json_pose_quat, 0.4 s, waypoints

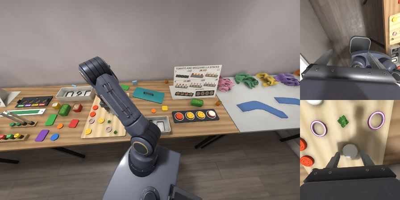R 451 -389 806, 0 0 -100, -93 -36 0, 66. L 335 270 1249, 0 0 -100, 0 -100 0, 110. Base. Head -70 52. Camera -2 -71 1523, 21 -58 -79, -94 -34 0
{"right": {"position": [0.451, -0.389, 0.806], "rotation": [0.000, -0.824, 0.566, 0.001], "gripper": 0.066}, "left": {"position": [0.335, 0.270, 1.249], "rotation": [0.000, -1.000, 0.000, 0.001], "gripper": 0.110}, "base": [0.000, 0.000, 0.000], "head": [-1.224, 0.907]}

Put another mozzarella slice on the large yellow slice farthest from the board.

{"right": {"position": [0.451, -0.392, 0.791], "rotation": [0.001, -0.824, 0.566, 0.000]}, "left": {"position": [0.335, 0.271, 1.249]}, "head": [-1.222, 0.906]}
